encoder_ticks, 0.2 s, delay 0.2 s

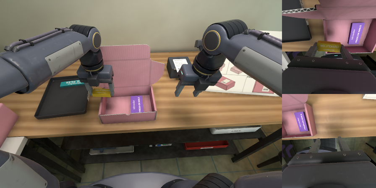R joints -25 -3 -5 100 -17 80 21, 368 -187 172, 14 9 -99, 2 -100 -9, 60. L joints -49 19 -34 90 -9 80 14, 426 133 131, 0 0 -100, -9 -100 0, 74. Torso joints 328. Base. Camera 50 -5 539, 66 -4 -75, -5 -100 0
1759,2018,1994,3190,1852,2960,2288,60,1486,2268,1665,3067,1947,2959,2202,74,328,0,0,2048

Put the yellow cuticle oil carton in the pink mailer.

1759,2017,1994,3191,1852,2959,2288,60,1478,2375,1666,3131,2008,2809,2295,71,328,0,0,2048
